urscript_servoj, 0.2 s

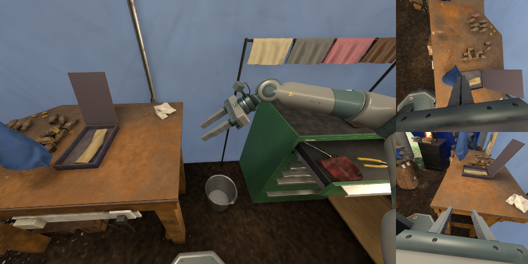R joints 91 50 -88 116 -63 47 -33, 541 -51 228, 0 77 -64, 100 0 0, 60. L joints 146 78 -105 95 -89 115 -71, 475 627 445, 29 16 -94, 95 8 31, 2. Torso joints 711. Base. Head -3 42. Camera 138 -3 591, 74 -4 -67, -5 -100 0
servoj([1.5947, 0.8668, -1.5426, 2.0238, -1.1047, 0.8223, -0.5831]) # right
rq_move(136) # right
servoj([2.5499, 1.3528, -1.8253, 1.6524, -1.5535, 2.0079, -1.2416]) # left
rq_move(251) # left
set_torso([0.711])
set_base([0.000, 0.000, 0.0000])
set_head([-0.0525, 0.7344])

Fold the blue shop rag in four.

servoj([2.5292, 1.3205, -1.7944, 1.7379, -1.4490, 1.9854, -1.1219]) # left
rq_move(253) # left
set_base([0.000, 0.000, 0.0001])
